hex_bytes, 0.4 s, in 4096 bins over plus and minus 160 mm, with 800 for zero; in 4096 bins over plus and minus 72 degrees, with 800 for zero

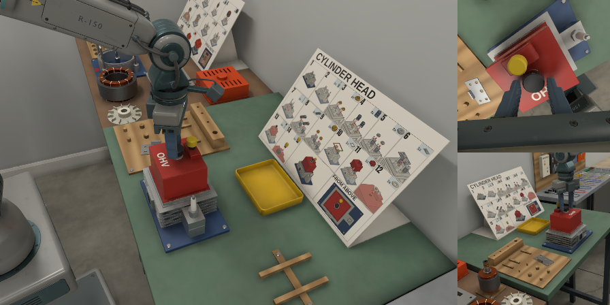R -91 480 562, 1 100 0, -6 0 -100, 36. Base. Camera 1454, 3 66 75, 100 -5 0

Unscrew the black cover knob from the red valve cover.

7FD7F98017FE80381DDDE800800800
